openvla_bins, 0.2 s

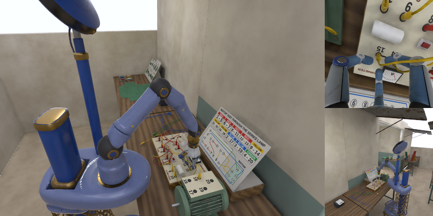R 169 339 1095, -1 88 48, -11 -47 87, 29, tips 0 -22 132, 19 12 132, -19 11 132. Base. Camera 909, 1 -88 -48

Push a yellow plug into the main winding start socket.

127 113 120 128 128 128 51 128 128 128 128 128 128 128 128 128 128 128 128
